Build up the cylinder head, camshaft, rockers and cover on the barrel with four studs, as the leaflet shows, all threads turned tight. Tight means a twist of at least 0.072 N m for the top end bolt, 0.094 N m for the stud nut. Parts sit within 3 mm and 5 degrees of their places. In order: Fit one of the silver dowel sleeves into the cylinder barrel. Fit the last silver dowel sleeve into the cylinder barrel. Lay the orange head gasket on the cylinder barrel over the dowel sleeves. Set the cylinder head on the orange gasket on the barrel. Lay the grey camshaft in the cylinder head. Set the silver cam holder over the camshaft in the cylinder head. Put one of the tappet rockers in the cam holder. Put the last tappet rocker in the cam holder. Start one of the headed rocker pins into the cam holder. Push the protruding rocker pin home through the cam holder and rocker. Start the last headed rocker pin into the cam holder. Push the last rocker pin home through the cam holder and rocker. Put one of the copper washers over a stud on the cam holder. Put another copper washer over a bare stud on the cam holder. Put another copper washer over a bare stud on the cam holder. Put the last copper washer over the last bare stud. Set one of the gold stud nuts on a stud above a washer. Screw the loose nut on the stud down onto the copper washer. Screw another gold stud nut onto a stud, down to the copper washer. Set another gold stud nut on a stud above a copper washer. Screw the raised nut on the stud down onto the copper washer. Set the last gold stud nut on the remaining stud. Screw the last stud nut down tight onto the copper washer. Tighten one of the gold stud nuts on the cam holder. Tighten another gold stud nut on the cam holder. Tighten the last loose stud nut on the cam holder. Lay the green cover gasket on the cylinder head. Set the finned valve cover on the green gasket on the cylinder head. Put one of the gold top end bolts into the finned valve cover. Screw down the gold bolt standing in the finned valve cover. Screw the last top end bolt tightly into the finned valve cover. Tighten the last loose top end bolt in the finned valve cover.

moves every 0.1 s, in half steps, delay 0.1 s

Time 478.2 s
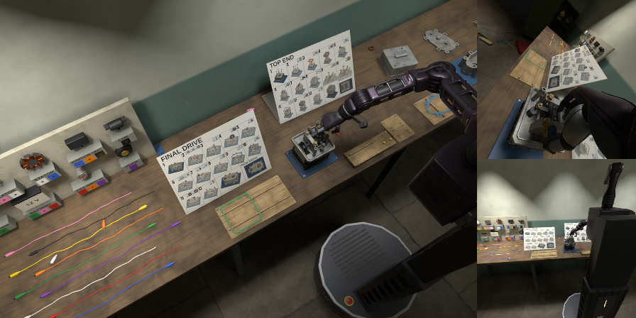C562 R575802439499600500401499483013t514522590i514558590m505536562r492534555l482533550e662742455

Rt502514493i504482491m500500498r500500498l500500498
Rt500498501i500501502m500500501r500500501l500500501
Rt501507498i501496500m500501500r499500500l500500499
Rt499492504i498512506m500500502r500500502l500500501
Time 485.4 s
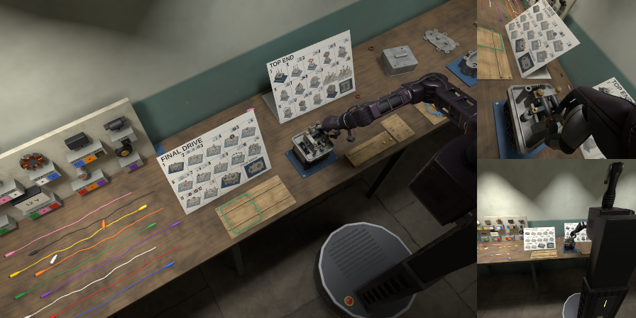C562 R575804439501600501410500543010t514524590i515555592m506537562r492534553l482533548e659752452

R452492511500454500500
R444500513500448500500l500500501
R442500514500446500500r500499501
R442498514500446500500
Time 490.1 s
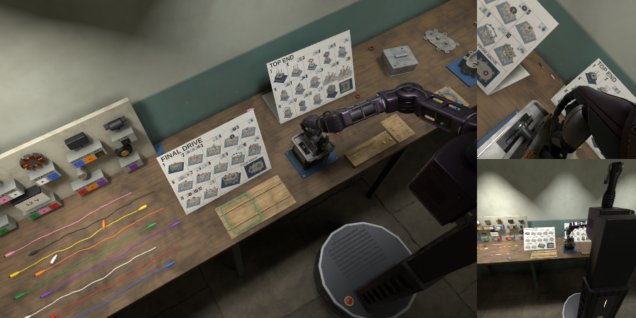C562 R557807444500600499439500579003t513528590i516550592m506538553r491535547l482535543e637753442

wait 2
Rt504515492i502484490
Rt502506497i501493496
Rt500499500i500501500
Rt500497500i500503500
Rt499495500i499505500
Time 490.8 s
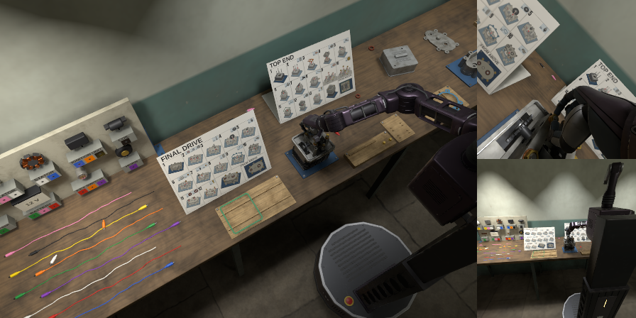C562 R557807444500600499439500579004t513528590i516550592m506538553r491536547l482535543e637753442

R499500498t500496500
Ri499503500m500499502r500500501l500500501
Rt501499500m500500505r500497503l500498504
Rt501500500i499500499m500500505r500499505l500499503
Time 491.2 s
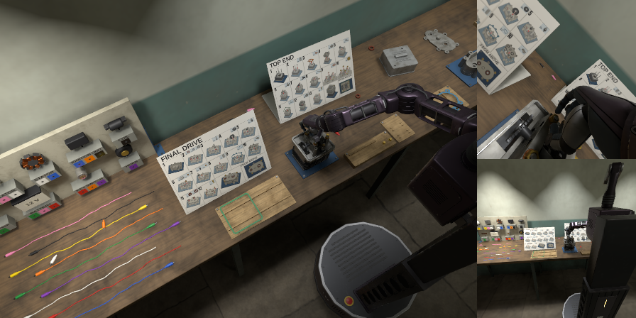C562 R557807444500600499439500579010t513524590i515555592m506537554r492535547l481535543e637753442

Rt501500500m500500505r500499503l501498504
R501498497m500499504r500500502l500500502
R502482499500496500500m500499504r500500502e503482510
R503464501500490500500l500500501e506460520
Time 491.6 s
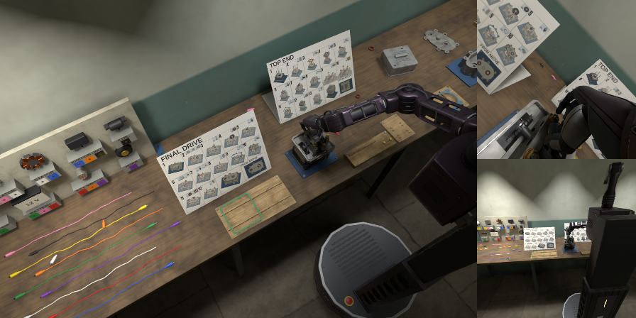C562 R557807444500600499438501579010t514524590i515555591m506537560r492534552l482534547e637753442

R509468504500476500500r500500502l501500501e520462526
R517484507500458500500r500500502e541482528
R521496510500446500500l500500501e549494526
R522500511500444500500r500500502
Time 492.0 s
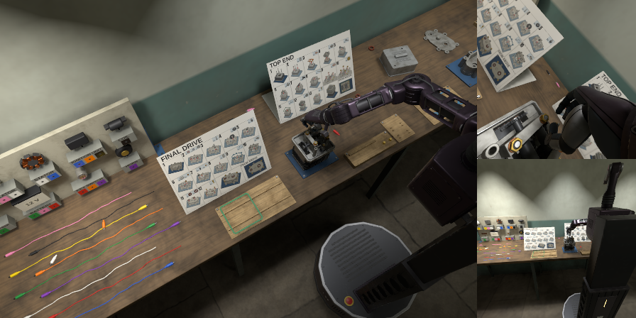C562 R559802446500600499422500562010t514524590i515555591m506537562r492534554l482534548e642747447

R521500510500446500500
R521500510502446499500
R521500510502444499500l501500501
R521500510500444500500
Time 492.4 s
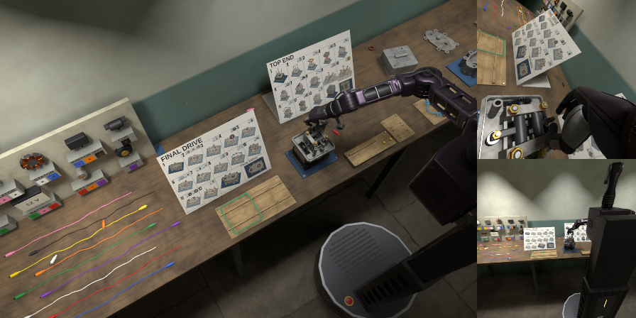C562 R564802448501600500403500525010t514524590i515555591m506537562r492534556l481534549e651744452

R521498510500444500500
R519500511500446500500l500499500
R512498505500464500500
R504498500500484500500
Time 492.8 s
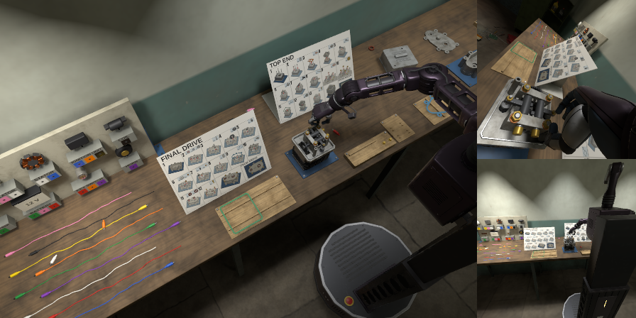C562 R568802451500600500401500486010t514524590i515555591m506537562r492534556l482533550e655742454

R501500497
hold
hold
R498504496500486500500
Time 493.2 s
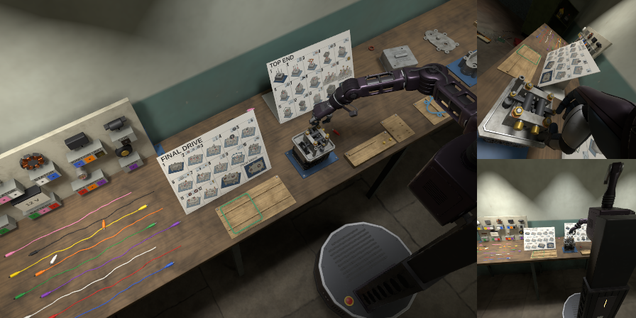C562 R568802451500600500401500483010t514524590i515555591m506537562r492534556l482533550e655743454

R498508496500470500500
R498510496500462500500
R497512495500460500500
R498516496501470502500
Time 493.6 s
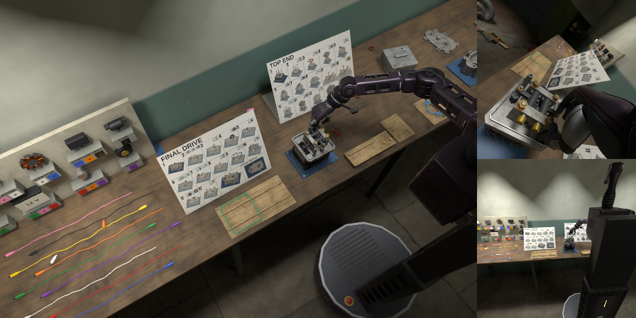C562 R568804451500600500408500462010t514524590i515555591m506537562r492534556l482533550e653746452

R498522496503486501500
R501516497502494499500
hold
hold
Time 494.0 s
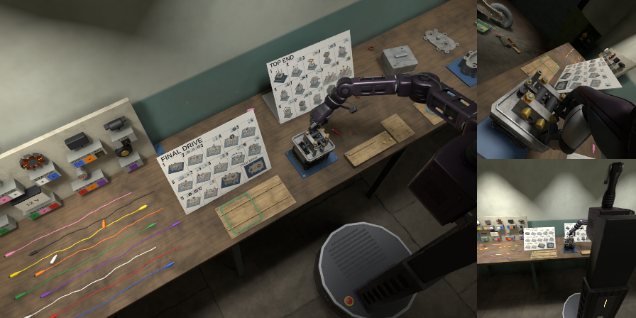C562 R568807451500600500412500452010t514524590i515555591m506537562r492534556l482533550e650749450

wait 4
R498498496
hold
R499498498
R499498498
hold
Rt500503500i500497500
Rt501505500i501495500
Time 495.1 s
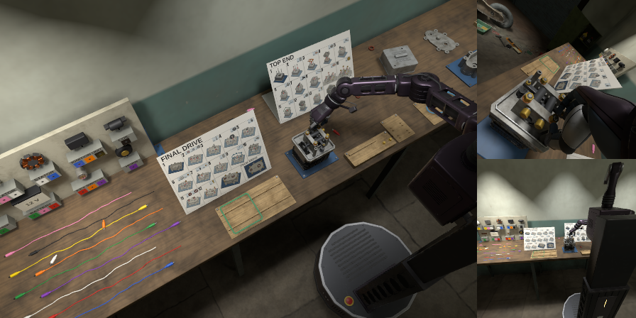C562 R568807451500600500412500452010t514524590i515555591m506537562r492534556l482533550e650749450

hold
Ri500495500
Rt500497500i500499500
Rt500503498i501495497r500500499
Rt501510494i502489493m500500498r500500497l501500498
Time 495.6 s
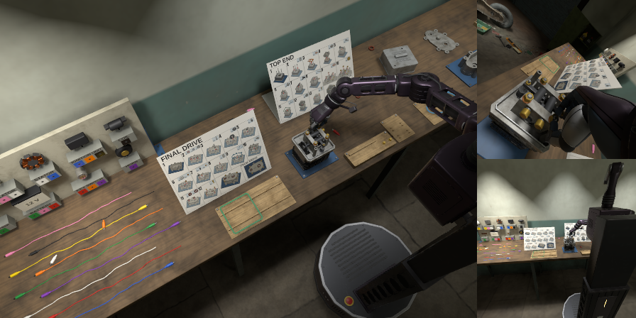C562 R568807451500600500412500452005t515526591i515550592m506537562r492534556l482533550e650749450

Rt502517491i503484489m500500497
R501498497500502500500
R501498497500512500500t502517491i504483489m500500497r500500498l501500498e510490506
R501500497500524500500m500500497r500500498
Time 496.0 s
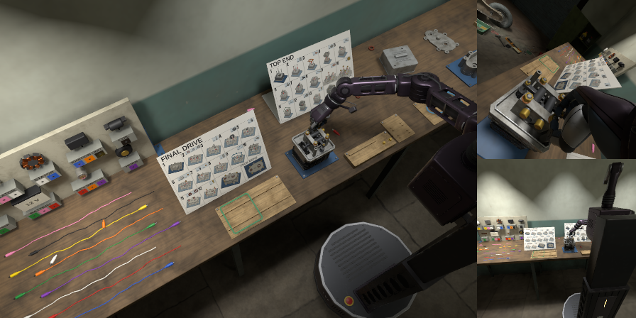C562 R568807451500600500411500453003t515528590i516549591m506537559r492534553l483533548e650749450

R501500497500530500500r500500498l500500498
R501500497500532500500m500500497r500500498l500500498
R501500497500532500500
R501500497500532500500m500500498r500500498l500501498
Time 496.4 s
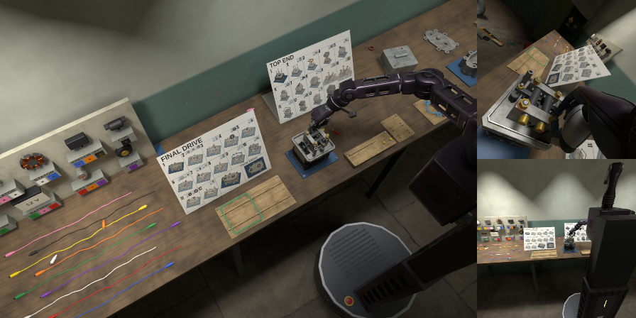C562 R568807451500600500403500474003t514528590i515549592m506537556r492533551l482533545e653746452

R501500497500534500500e504480507
R501500497500534500500m500501498r500501498
R501500497500532500500
R501500497500532500500
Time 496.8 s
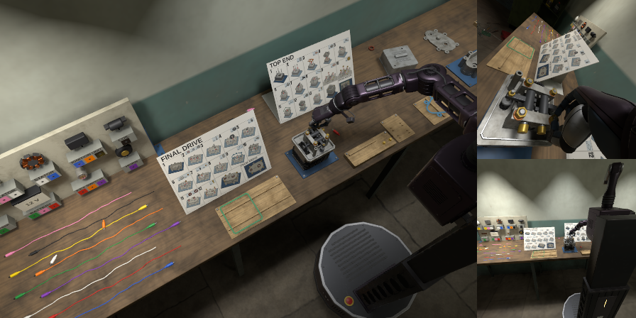C562 R568807451500600500400500498003t513528590i515550592m506537553r492534549l482534544e655743454

R501500497500532500500
R501500497500532500500
R501500497500524500500t505517490r499501499l500501499
hold
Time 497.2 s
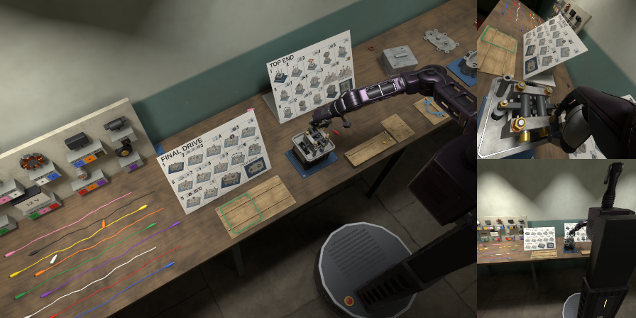C562 R568807451500600500402500521003t512528590i515550592m506538553r492534548l482534544e655744453

hold
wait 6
Rt503511495i502489494r500501500
Rt500502499i500498499r500501500
Rt500498500i500502500r500499500
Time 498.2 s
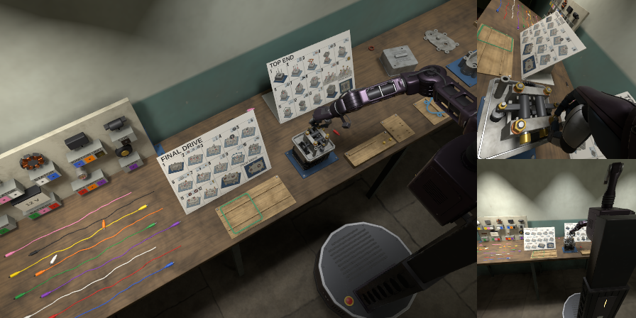C562 R568807451500600500403500523003t513528590i515550592m506538553r491535547l482535543e655744453

Rt500496500i500504500r500499500
Rt500495500i499504500
hold
Rt501499500i500502500m500499504r500500503l500500502
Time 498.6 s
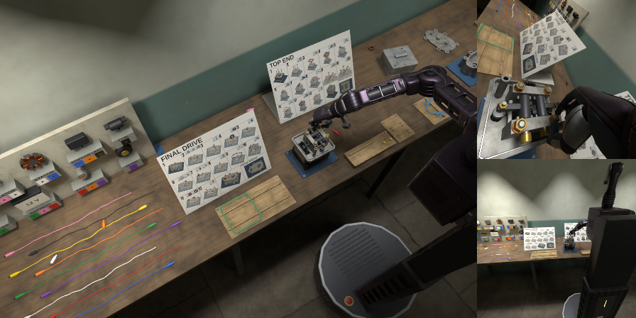C562 R569807451500600500403500523008t512525590i515553592m506538553r491535547l482535543e655744453

Rm500499506r500499503l500499502
Rt502500500m500499506l500498505
Rt501500500m500500505r500500505l500499503
R498492496t501500500m499500504r500500504
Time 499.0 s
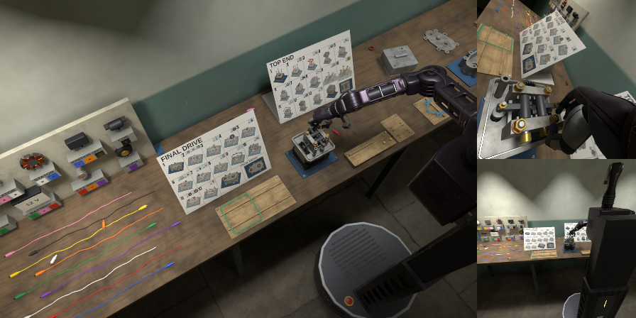C562 R568807451500600500403500523010t513524590i515555592m506536558r491534550l482533545e655744453

R498474492500498500500l501500501
R495464478500488500500r500500502l501500501
R484476447500470500500m500500501
R476492422500456500500l500500501e468482494
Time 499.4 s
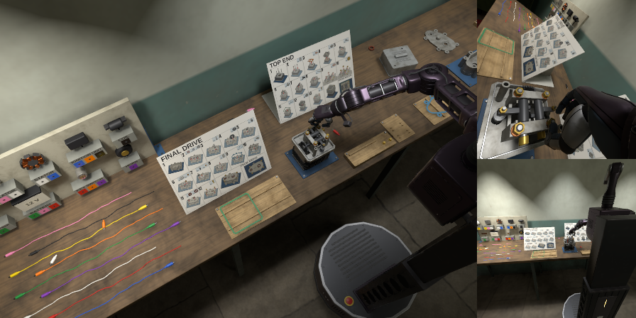C562 R568803449500600500402500519010t514524590i515555592m505536562r492534554l482533548e655742454

R474498414502450499500l500500501e461484491
R480498425500456500500l500500502
R490498458500476500500
hold
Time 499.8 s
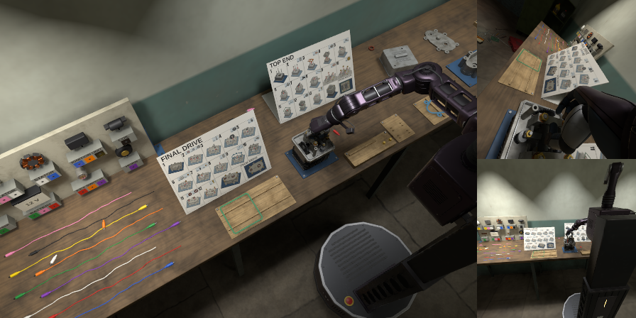C562 R563802433500600501401500486010t514524590i515555592m505536562r492534555l482533549e648739452

hold
hold
R499500498
hold
